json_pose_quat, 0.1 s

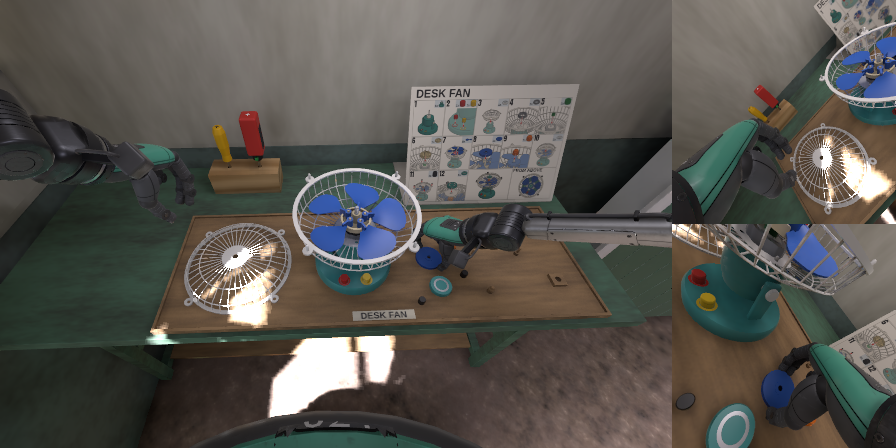R 475 -218 854, 1 0 -100, 79 61 0, 55, tips 15 10 125, 24 80 126, 6 80 125, -10 40 63, -21 39 57. L 410 254 1090, 0 0 -100, -98 22 0, 23, tips 15 -28 124, 24 -66 125, 7 -65 126, -10 -40 66, -21 -39 60. Base. Head 0 49. Camera 87 0 1429, 64 0 -76, 0 -100 0
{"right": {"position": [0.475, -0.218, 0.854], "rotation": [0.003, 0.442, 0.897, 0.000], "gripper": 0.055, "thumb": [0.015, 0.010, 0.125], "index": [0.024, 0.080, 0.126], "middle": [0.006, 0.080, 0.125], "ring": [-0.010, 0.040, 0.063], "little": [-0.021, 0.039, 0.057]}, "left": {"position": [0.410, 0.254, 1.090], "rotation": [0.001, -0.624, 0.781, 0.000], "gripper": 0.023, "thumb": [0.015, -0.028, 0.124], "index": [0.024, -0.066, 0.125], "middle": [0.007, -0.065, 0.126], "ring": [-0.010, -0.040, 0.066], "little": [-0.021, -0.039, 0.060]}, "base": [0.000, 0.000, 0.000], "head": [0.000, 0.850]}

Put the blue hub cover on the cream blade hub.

{"right": {"position": [0.476, -0.218, 0.859], "rotation": [0.003, 0.442, 0.897, -0.001], "gripper": 0.041, "thumb": [0.015, 0.014, 0.125], "index": [0.024, 0.078, 0.126], "middle": [0.006, 0.079, 0.125], "ring": [-0.010, 0.041, 0.062], "little": [-0.021, 0.040, 0.056]}, "left": {"gripper": 0.022, "middle": [0.007, -0.065, 0.125], "ring": [-0.010, -0.041, 0.066], "little": [-0.021, -0.039, 0.059]}}
